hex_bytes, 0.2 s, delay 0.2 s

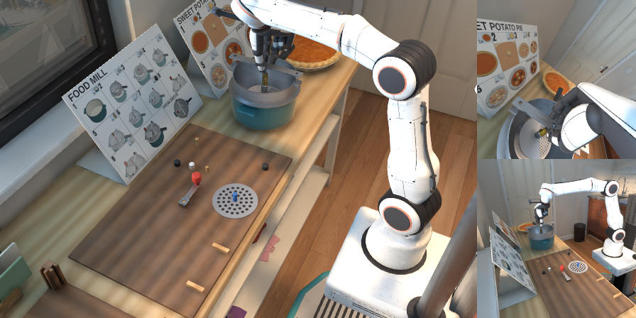R 75 802 1230, 1 100 2, 48 -2 88, 18, tips 22 46 176, 34 85 178, 9 86 177, -14 61 79, -31 59 72. Camera 999, -1 70 71, 100 1 0

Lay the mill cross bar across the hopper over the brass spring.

80580781B800800800F93800800800800800800800800800800800800800800800
